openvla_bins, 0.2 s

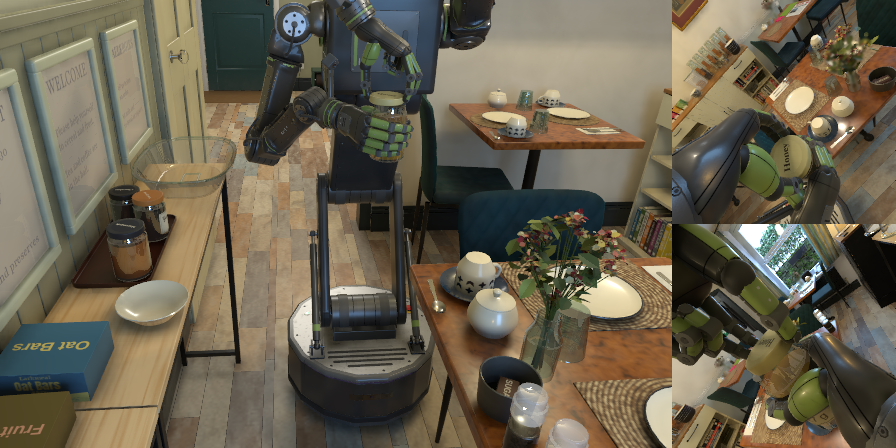R 138 -191 1016, 99 15 4, -4 47 -88, 36, tips 17 14 123, 21 68 124, 5 62 124, -12 68 121, -27 81 109. L 98 -251 984, -1 90 43, -98 -9 17, 58, tips 15 -10 124, 24 -84 125, 6 -84 125, -10 -41 57, -22 -41 52. Camera 1365, 2 -89 -45

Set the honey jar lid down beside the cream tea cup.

128 128 128 128 128 128 56 128 128 128 128 128 128 128 128 128 128 128 128 127 127 129 128 122 125 128 128 128 116 128 128 128 128 128 128 128 128 128 128 128 128 128 127 127
